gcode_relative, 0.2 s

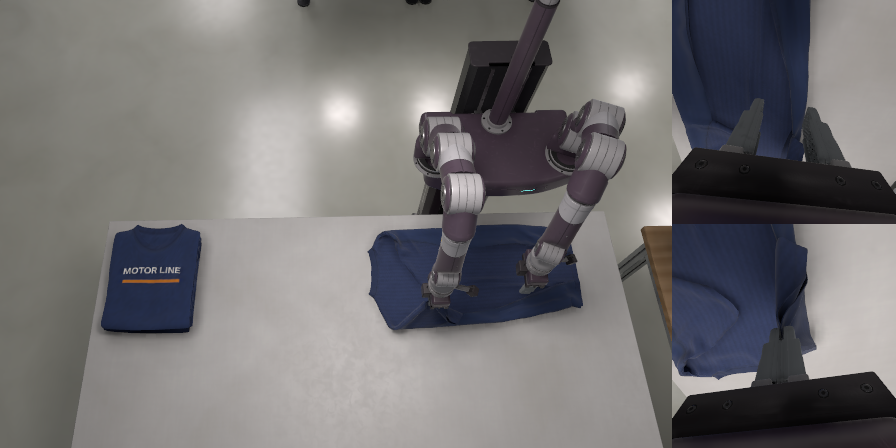R 422 -198 154, 0 0 -100, 100 0 0, 3. L 387 55 212, 1 0 -100, 100 -6 1, 47. Base. Camera 921 -480 1732, -43 0 -90, 2 100 -1

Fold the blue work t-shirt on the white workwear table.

T1 G91 G1 X-26.8 Y-1.3 Z-8.4 A0.0 B0.0 C0.0 S0.0
